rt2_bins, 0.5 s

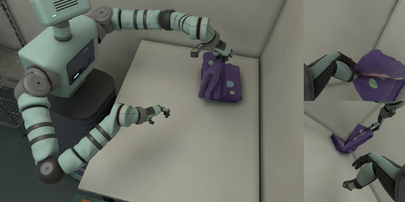R 497 -42 151, 21 27 -94, 58 74 34, 49, tips 13 9 105, 18 70 105, 3 70 105. L 637 230 311, -7 41 -91, -99 -17 0, 1, tips 14 -35 103, 19 -48 105, 3 -48 104. Base. Camera 732 -586 1018, -27 55 -79, 90 44 0

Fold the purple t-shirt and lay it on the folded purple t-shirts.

0 128 127 128 129 128 128 100 128 128 128 128 128 128 128 128 128 128 127 128 129 128 128 255 128 128 128 128 128 128 128 128 128 128 127 128
